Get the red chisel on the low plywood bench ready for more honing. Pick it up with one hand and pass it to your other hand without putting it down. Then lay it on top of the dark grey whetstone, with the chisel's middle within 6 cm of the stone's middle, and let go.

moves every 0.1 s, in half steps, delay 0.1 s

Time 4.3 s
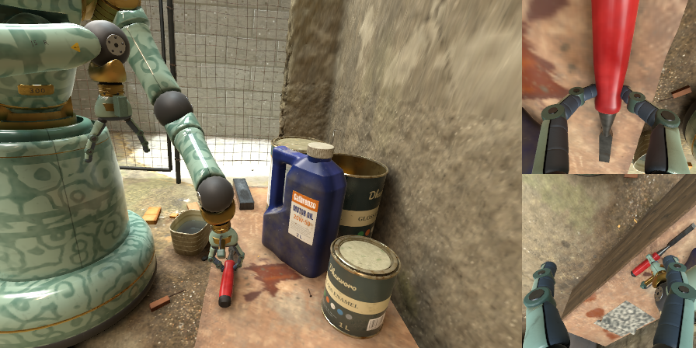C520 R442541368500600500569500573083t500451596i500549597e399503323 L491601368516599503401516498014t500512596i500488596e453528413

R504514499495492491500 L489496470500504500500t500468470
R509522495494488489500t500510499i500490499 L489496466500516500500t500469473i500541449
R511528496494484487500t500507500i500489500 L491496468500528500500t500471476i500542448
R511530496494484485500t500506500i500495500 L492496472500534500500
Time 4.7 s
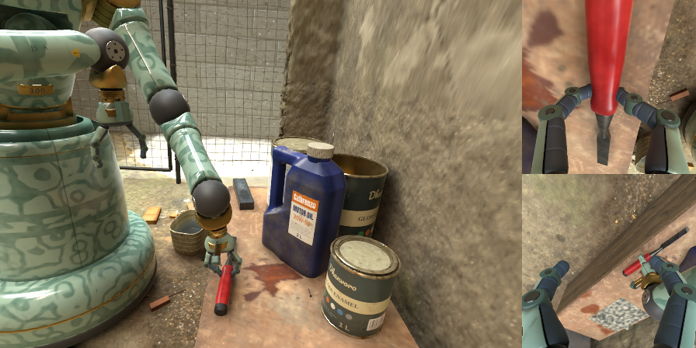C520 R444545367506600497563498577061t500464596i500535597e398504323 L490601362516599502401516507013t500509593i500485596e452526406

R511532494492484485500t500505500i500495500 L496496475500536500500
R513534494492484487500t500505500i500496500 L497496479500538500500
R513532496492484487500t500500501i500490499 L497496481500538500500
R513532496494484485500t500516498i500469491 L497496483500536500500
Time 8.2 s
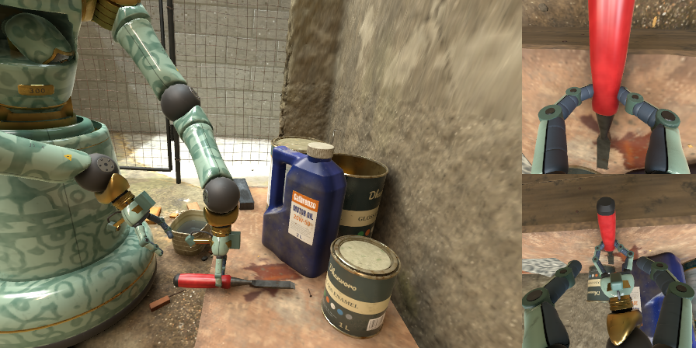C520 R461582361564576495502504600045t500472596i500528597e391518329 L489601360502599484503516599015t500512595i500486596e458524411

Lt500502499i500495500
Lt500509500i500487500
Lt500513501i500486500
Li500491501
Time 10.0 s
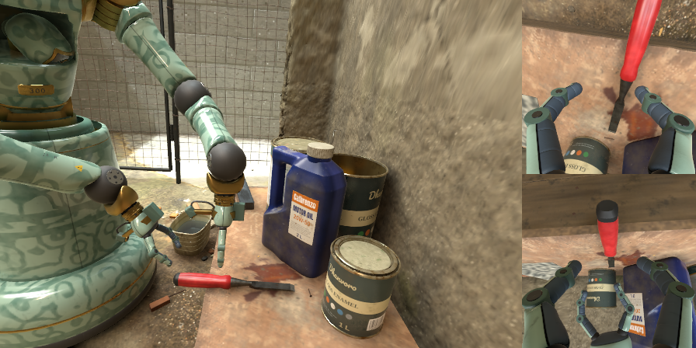C520 R466588361565576495502504600045t500472596i500528597e394520335 L489580354496597477486523596043t500527597i500473597e463521418

R512516498 L505454460487474516500
R512516500500502498500 L505454460488474514500
R512516498 L504454462488474514500
R511512498 L504458466488478514500
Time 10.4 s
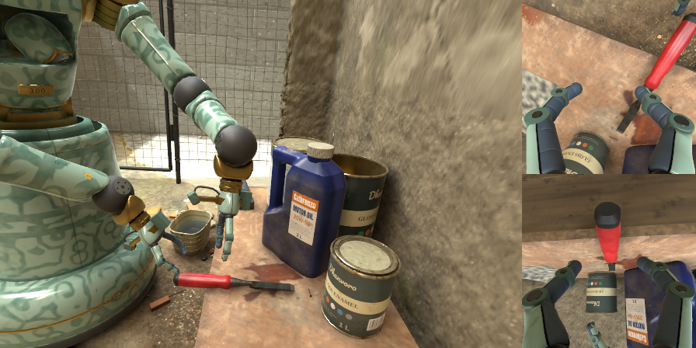C520 R469592360566575495503504600045t500472596i500528597e396522340 L491571345491594466464529589043t500527597i500473597e464519413

R508510499 L500466476490482511500
R504506499 L500476488495488505500
L499488496498496502500
hold
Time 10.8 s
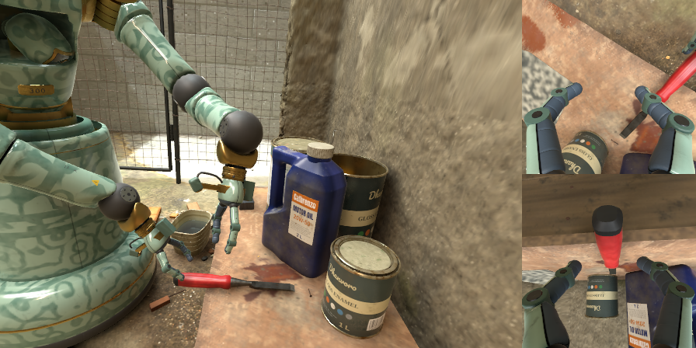C520 R471595360566575495503504600045t500472596i500528597e397523342 L491565340488591460452531582043t500527597i500473597e464518412

hold
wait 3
L498500502
hold
hold
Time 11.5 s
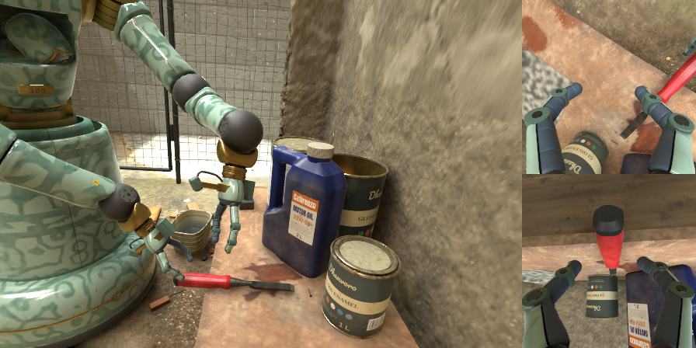C520 R471595360566575495503504600045t500472596i500528597e397523342 L491565340488591459453531582043t500527597i500473597e464518412

hold
R510510502502500498500t500505500i500495500
R520524501
R520526501t500505500i500495500
R516520501t500505500i500495500
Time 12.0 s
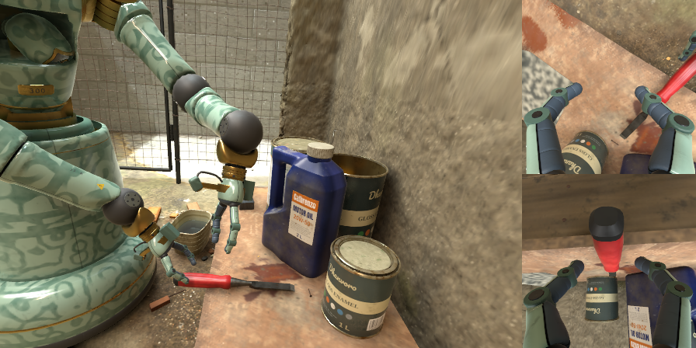C520 R474598360566575496503503600037t500476596i500524597e401524351 L491565340488591459453531582043t500527597i500473597e464518412

R510514500t500505500i500495500
R509504497t500505500i500495500
R502498498500500498500t500505500i500495500
Rt500505500i500495500
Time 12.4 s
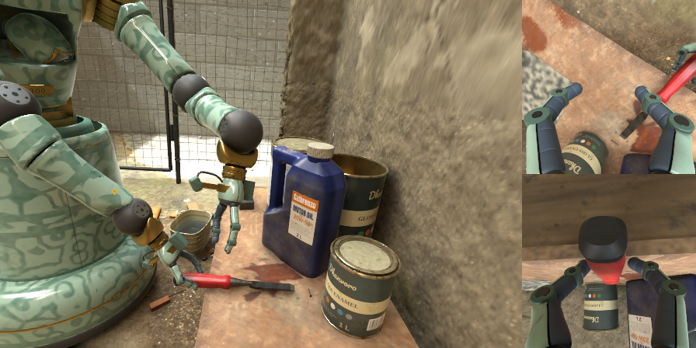C520 R477601360567574496503503600027t500481596i500519597e405523364 L491565340488591459453531582043t500527597i500473597e464518412

Rt500505500i500495500
Rt500505500i500495500
Rt500508497i500487495
Rt500523487i500466478
Rt500533473i500458456
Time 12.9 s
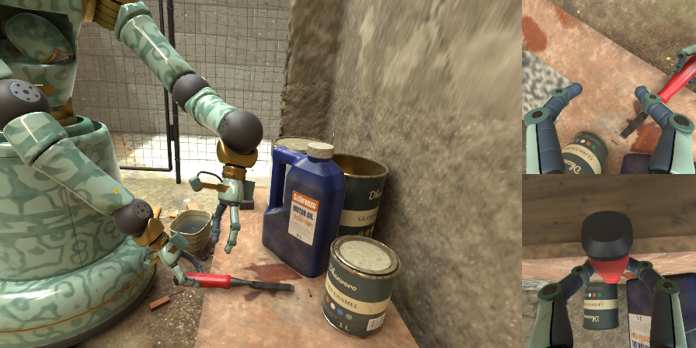C520 R477601360567574496503503600018t500486596i500515597e405523364 L491565340488591459453531582043t500527597i500473597e464518412

Rt500534468i500459450
Rt500534469i500459450
Rt500532471
R494498501t500530474i500457448
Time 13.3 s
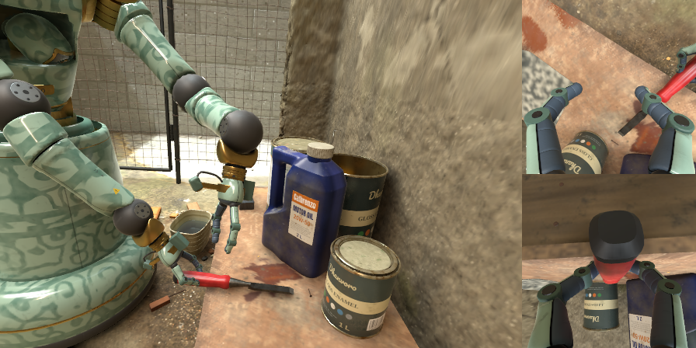C520 R477601360567574496503503600016t500491593i500518596e405523364 L491565340488591459453531582043t500527597i500473597e464518412

R489500502500500500500t500529477
Rt500528478i500456447
hold
hold
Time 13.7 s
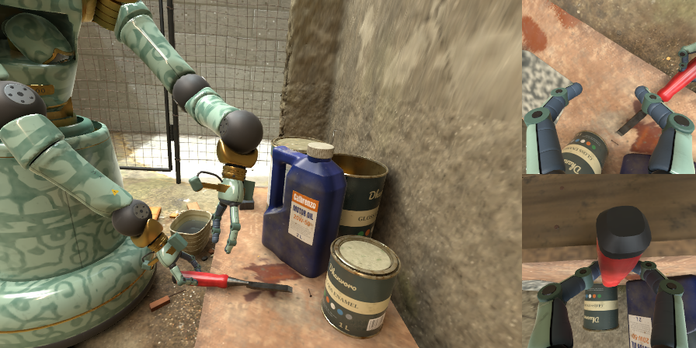C520 R476602360567574496503503600016t500491593i500518596e404523362 L491565340488591459453531582043t500527597i500473597e464518412

hold
R496484499
R496468497
R498454489496490497500
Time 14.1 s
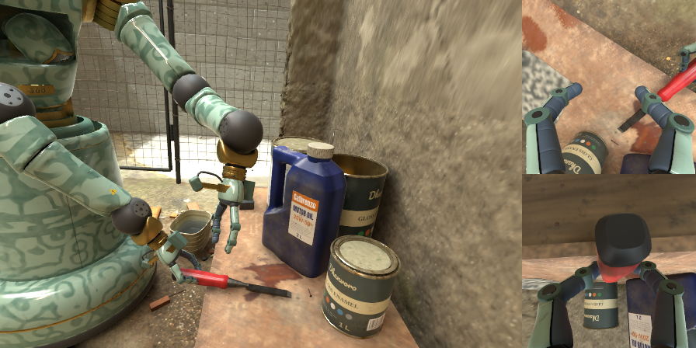C520 R476599359567574496503503600016t500491593i500518596e402523353 L491565340488591459453531582043t500527597i500473597e464518412

R501442482491480492500
R503442470490474488500
R504450462490472488500
R507458457488472488500
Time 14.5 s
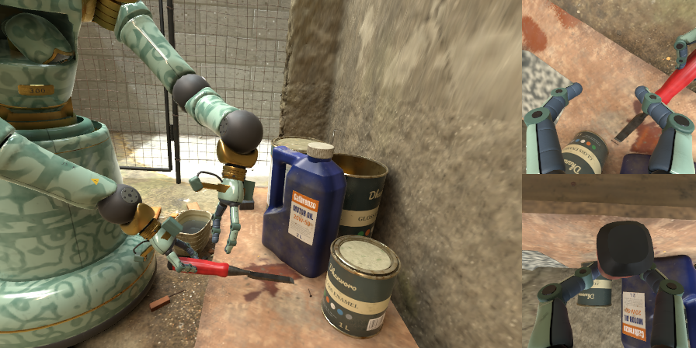C520 R477589354571570502489509599016t500491593i500518596e400519340 L491565340488591459453531582043t500527597i500473597e464518412

R508462451488472488500
R509466445490472488500
R510466443490472486500
R509466445488472486500
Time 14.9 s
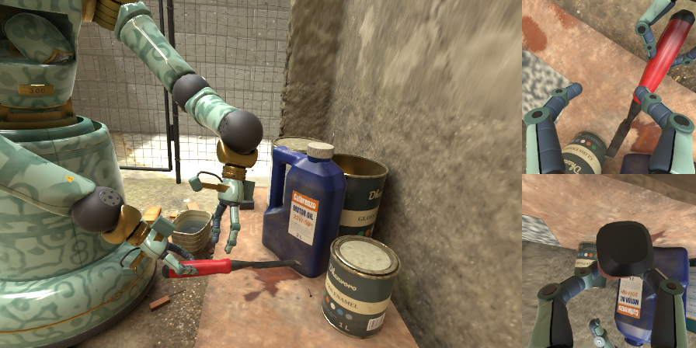C520 R480580342576563513467521592016t500491593i500518596e398513330 L491565340488591459453531582043t500527597i500473597e464518412

R509466447488472488500t500528479i500457446
R507468457489478490500
R503474470493484493500
R500484486497490495500
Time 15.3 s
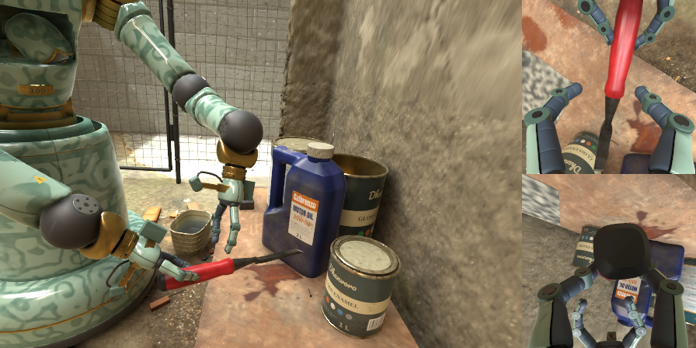C520 R481574332578559522453531583016t500490594i500517596e398510327 L491565340488591459453531582043t500527597i500473597e464518412

R501492496t500530477i500458447
hold
R498496502t500531476i500458450
hold
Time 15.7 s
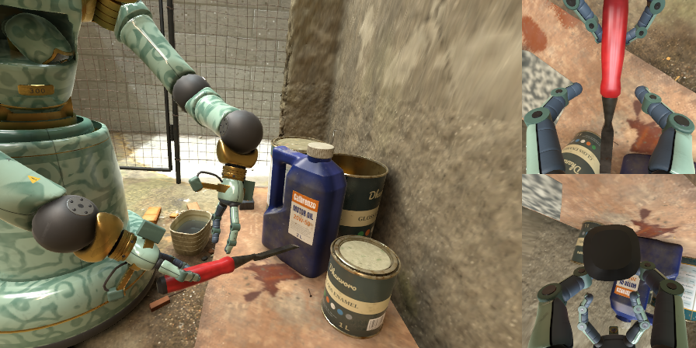C520 R482574332578558523452531582016t500489595i500516595e398509327 L491565340488591459453531582043t500527597i500473597e464518412

Lt500496500i500504500
L493510495t500495500i500505500
L484526487502498498500t500495500i500505500
L482530485t500495500i500505500
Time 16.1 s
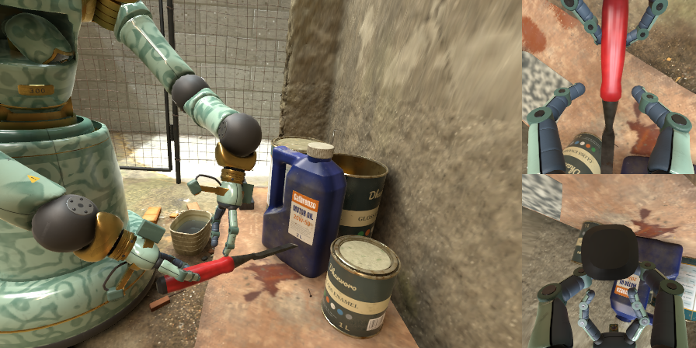C520 R482574332578559523452531582016t500489595i500516595e398509327 L490568339489591460452531582035t500523597i500477597e463519410

L486526486502500498500t500495500i500505500
L490520488502500498500t500494500i500505500
L495514493t500494500i500505500
L498508500t500494500i500505500
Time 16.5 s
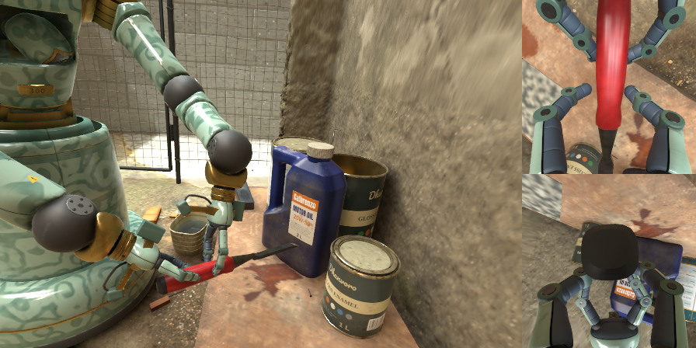C520 R482574332578558523452531582016t500489595i500516595e398509327 L488573336490592461452530583023t500516597i500482597e461519406

Li500505500
Lt500500499i500505500
Lt500494498i500507498
Lt500477488i500529483
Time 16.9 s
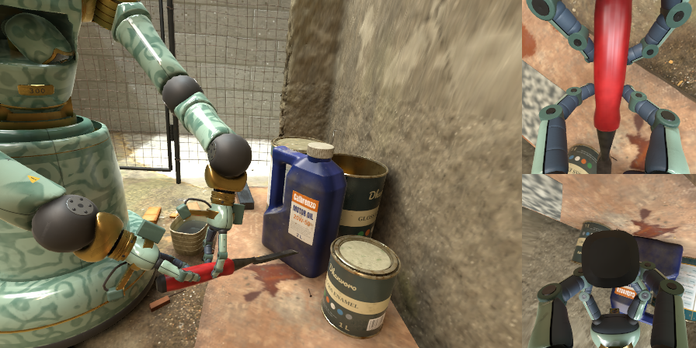C520 R482574332578559523453531582016t500489595i500516595e398509327 L488574336490592461452530583019t500515597i500485597e461519406

Lt500466474i500539461
Lt500464466i500540450
L498496500t500466467i500540451
Rt500528480i500459460 Lt500466469
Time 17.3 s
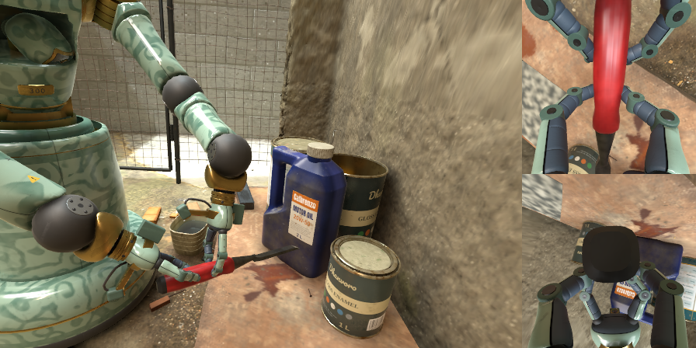C520 R482574331578558523453531582016t500489595i500516595e398509327 L488574336490592461452530583014t500512595i500487595e461519406

Rt500514494i500472485 Li500540453
R496496501t500499500i500500501 Li500540454
Rt500498500i500503501
R494494499t500497500i500505500
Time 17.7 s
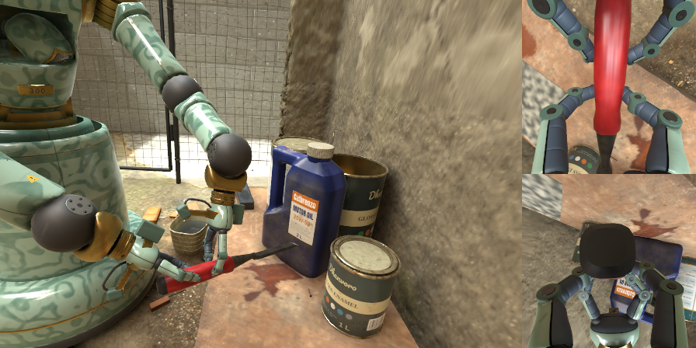C520 R481574331578558523453531582021t500486595i500517596e398509326 L488574336490592461452530583014t500513595i500487595e461519405

R481484495t500484500i500515500 L498496502502494500500
R463472490t500479500i500518500 L498496502502488502500
R445458487t500484501i500512501 L497498504503478505500
R432448483 L499498508505470507500
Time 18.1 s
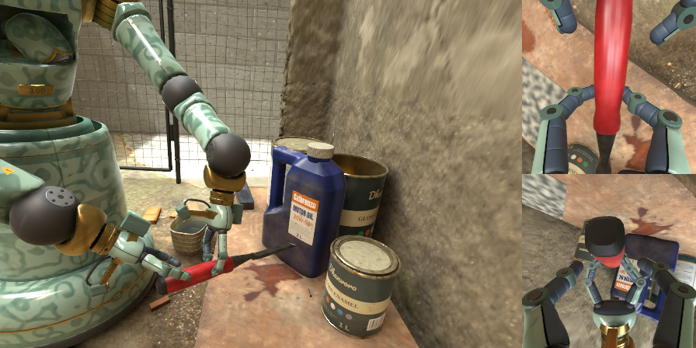C520 R474568329578558523453531582054t500468596i500533596e390504317 L488574336492592462444527578014t500513595i500487595e460519406

R438452484 L498496512505466507500e502504512
R453464488 L497498518503466507500e501506516
R475480494 L498500524503466507500e498510522
R490492500 L497500528505466507500
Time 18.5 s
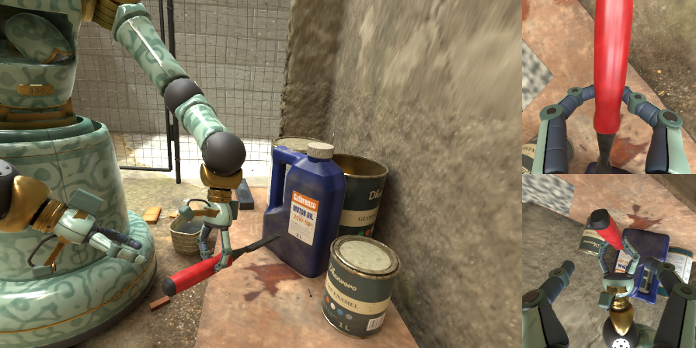C520 R464561326578558523453531582056t500466596i500533597e380497309 L488574339496593463424522562014t500513595i500487595e460521410

L498500536505464507500
L497500544505464507500
L497500554505466507500
L498500562505466509500
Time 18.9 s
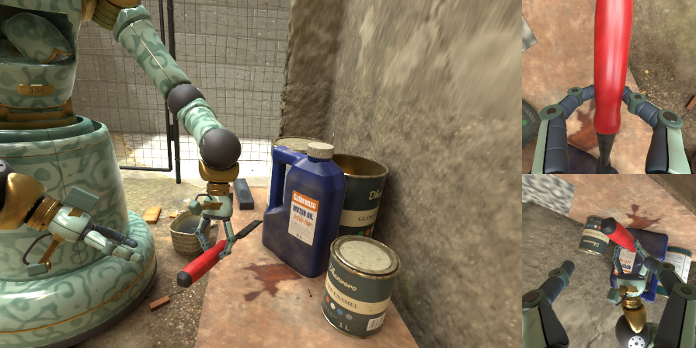C520 R464560326578558523453531582056t500466596i500533597e380497309 L487575349501594467410515540014t500513595i500487595e459525420

L500500573505466509500
L500500583505466507500
L501498591505466507500
L502498598505468507500
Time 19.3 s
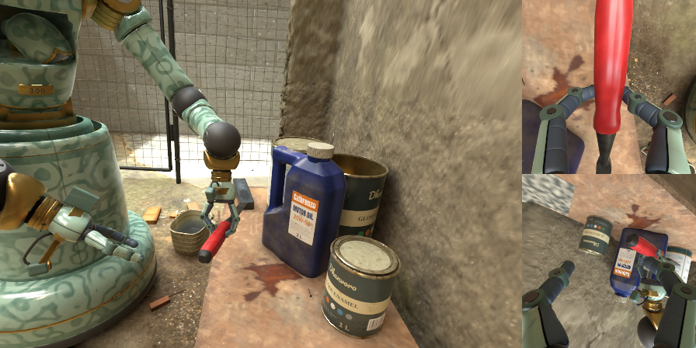C520 R464560327578558523453531582056t500466596i500533597e380497309 L488575364503595470402509518014t500513595i500487595e458527431

L502498600503470507500
L504498600503472505500
L504498600505474505500
L505498602503474505500
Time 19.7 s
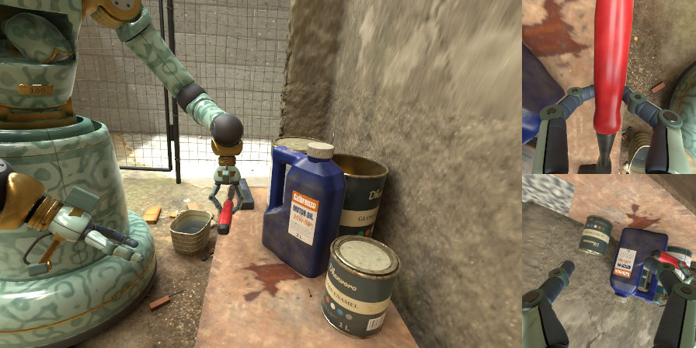C520 R464560327578558523453531582056t500466596i500533597e380497309 L489575389505597475400503494014t500513595i500487595e454524454

L505498602503478505500
L506498600503482505500
L506500600502490502500e493452566
L508502601500496500500
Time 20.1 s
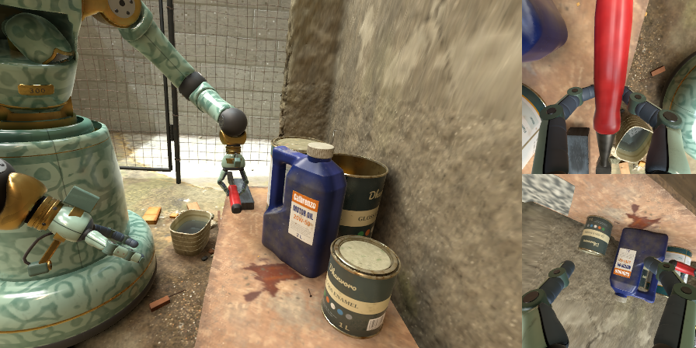C520 R464560327578558523453531582056t500466596i500533597e380497309 L490576411505597477402501480014t500513595i500487595e452515470

L508502601
L508506601
L508512601
L506516600
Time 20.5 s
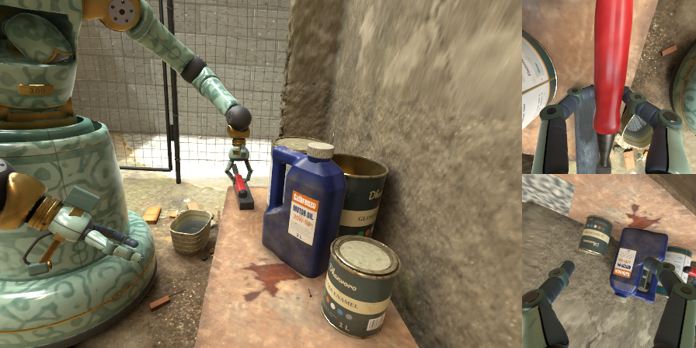C520 R464560327578558523453531582056t500466596i500533597e380497309 L492578433505597477402501480014t500513595i500487595e449505481

L506522598
L507530592
L504534574
L502530551
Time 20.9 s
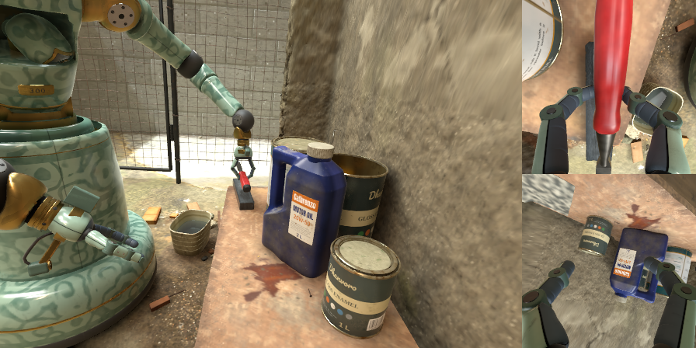C520 R464560327578558523453531582056t500466596i500533597e380497309 L494584453506597477402501480014t500513595i500487595e445504483

L500518526
hold
L498498502
hold
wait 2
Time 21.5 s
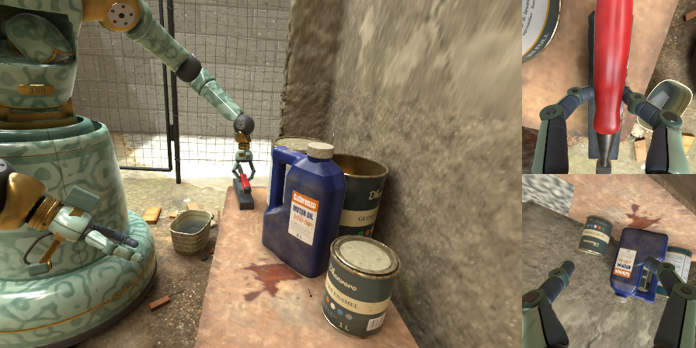C520 R464560327578558523453531582056t500466596i500533597e380497309 L494587456506597477402501480014t500513595i500487595e444506483

R500498500 L500496500
R502496498
R502496498 L500496498
hold
hold
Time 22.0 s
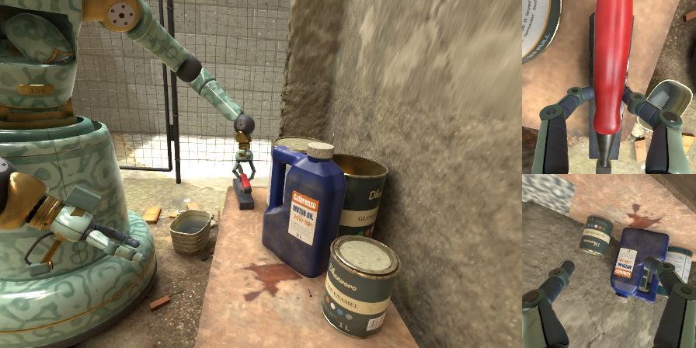C520 R465560326578558523453531582056t500466596i500533597e381497309 L494587456506597477402501480014t500513595i500487595e444506482

hold
L498514500498500500500
L498530498t500466471i500539453
L500532498496498499500
L498526498
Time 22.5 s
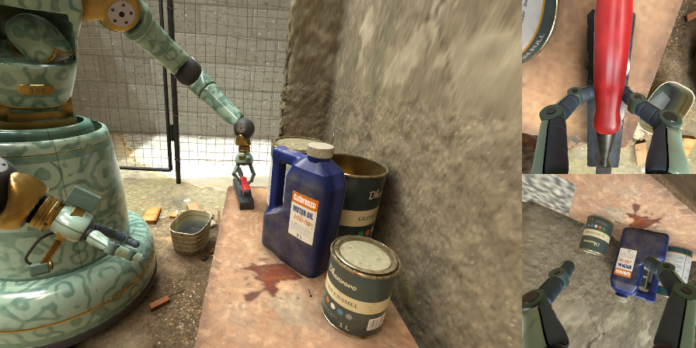C520 R465560326578558523453531582056t500466596i500533597e381497309 L494591456506597476402500480014t500513595i500487595e444511479

L498518498498500498500
L498510498
L498504500
hold
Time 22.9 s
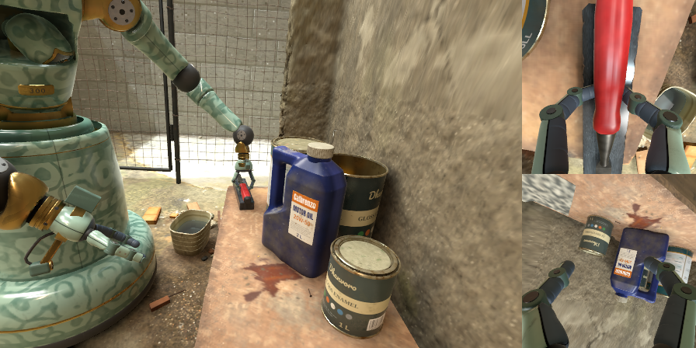C520 R465560326578558523453531582056t500466596i500533597e381497309 L494595455507596474402501479014t500512594i500487595e444513477

hold
L498500502t500471481i500537467
Lt500489496i500518492
Lt500501500i500499500
L499496504t500503500i500497500
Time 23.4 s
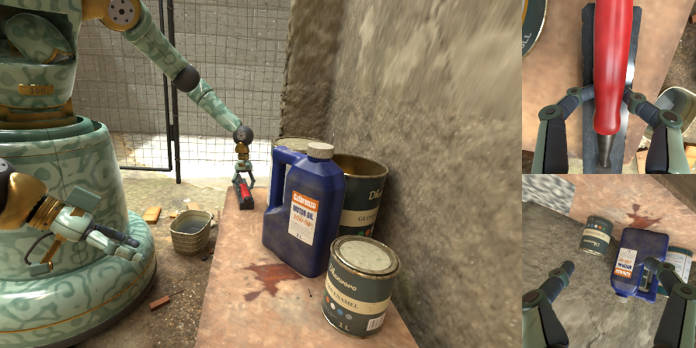C520 R465560326578558523453531582056t500466596i500533597e381497309 L494595456507596474402501479017t500513595i500486595e444513477

L499482506t500505500i500496500
L497464508t500519501i500482501
L496440512
L496420513i500486501
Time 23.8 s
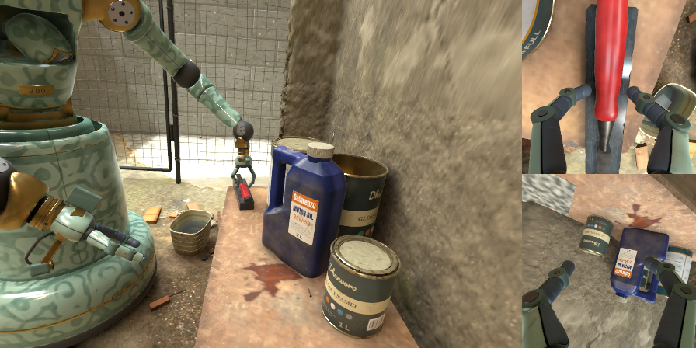C520 R465560326578558523452531582056t500466596i500533597e381497309 L494590457507596474402501479037t500525596i500477596e443510480

L494410513t500505500
L494410513
L496428512
L496452510
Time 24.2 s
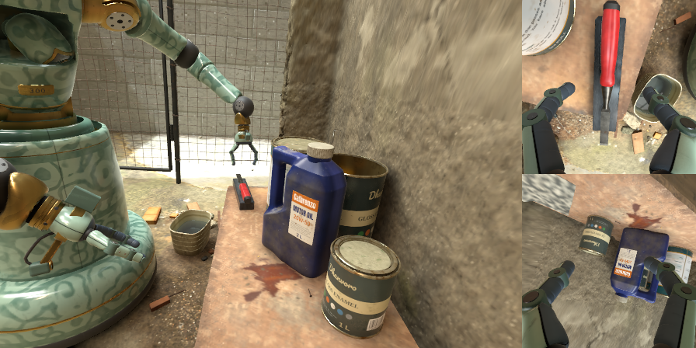C520 R465560326578558523453531582056t500466596i500533597e381497309 L493570460507596474402501480055t500534596i500467597e440494490

L499474506
hold
L498498500
hold
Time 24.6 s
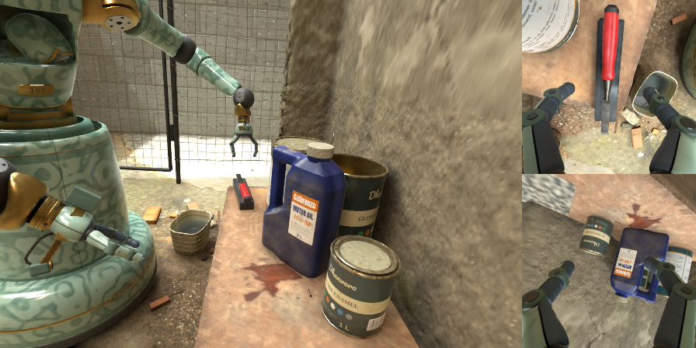C520 R465560326578558523453531582056t500466596i500533597e381497309 L493567461507596474402501479056t500534596i500467597e439493491

hold
hold
hold
hold
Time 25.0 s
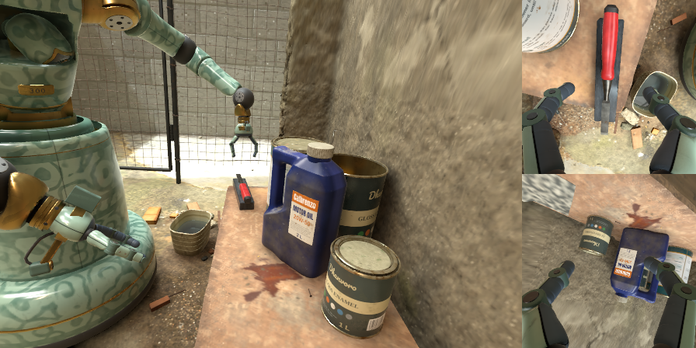C520 R465560326578558523453531582056t500466596i500533597e381497309 L493567461507596474402501479056t500534596i500467597e439493491

hold
hold
hold
hold
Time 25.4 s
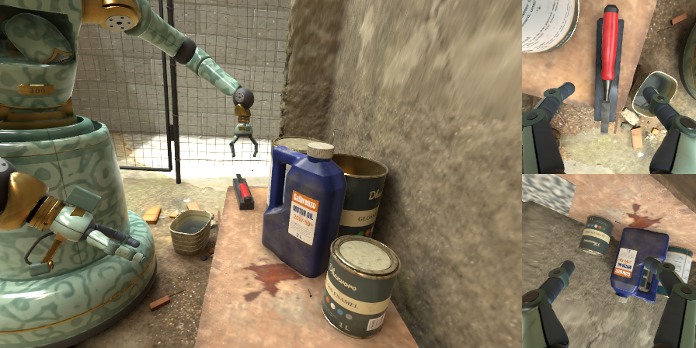C520 R465560326578558523453531582056t500466596i500533597e381497309 L493567461507596474402501479056t500534596i500467597e439493491

done
